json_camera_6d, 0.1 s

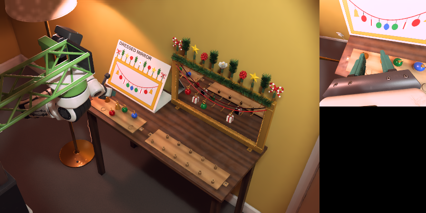R -289 -80 2160, 23 6 97, 94 22 -24, 43. Base. Camera 1545, 0 -73 -69
{"arm": {"position": [-0.289, -0.080, 2.160], "rotation": [0.231, -0.973, 0.005, 0.944, 0.223, -0.242], "gripper": 0.043}, "base": [0.000, 0.000, 0.000]}

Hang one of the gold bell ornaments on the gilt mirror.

{"arm": {"position": [-0.327, -0.071, 2.192], "rotation": [0.218, -0.976, 0.010, 0.951, 0.210, -0.228], "gripper": 0.043}, "base": [0.000, 0.000, 0.000]}
